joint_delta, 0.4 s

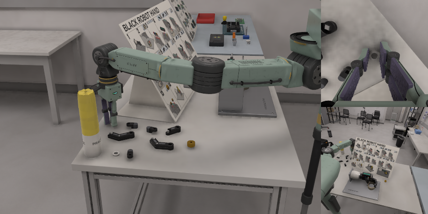R joints -35 95 91 60 85 92 -70, 882 52 21, 0 0 -100, 71 -71 0, 20. Torso joints 620. Base. Camera 512 1155 609, 15 -89 -43, -99 -16 -2

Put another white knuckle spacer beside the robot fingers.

R501506497498496506501480 B500500500
